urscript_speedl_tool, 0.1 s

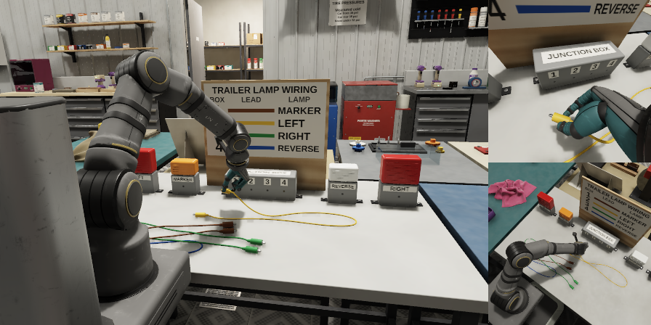R -60 394 1023, -58 80 17, 74 43 52, 4, tips 13 27 104, 14 49 106, 5 37 54. Base. Camera 463, -1 29 96, 100 3 0

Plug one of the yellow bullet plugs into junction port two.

speedl(in_tool([-0.001, 0.069, -0.023, -0.71, 0.42, 0.81]), a=5)
rq_move(254)
set_thumb([0.000, 0.013, -0.001])
set_index([0.000, 0.000, 0.000])
set_middle([0.000, 0.000, 0.000])
set_base([0.000, 0.000, 0.00])
